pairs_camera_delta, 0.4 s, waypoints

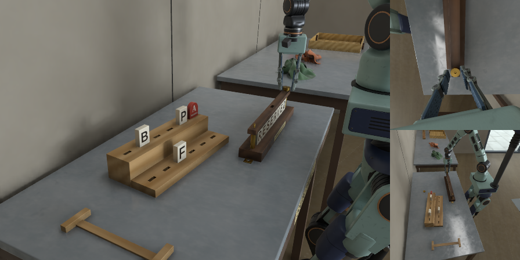R 347 -172 1291, 0 91 41, -98 -9 20, 34. Base. Camera 1292, 1 -91 -41

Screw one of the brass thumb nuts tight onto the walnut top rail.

position x=+0 y=+0 z=+0 rotation rx=+0.2 ry=-43.6 rz=-19.6 | base forward=+0 left=+0 turn_left=+0.0
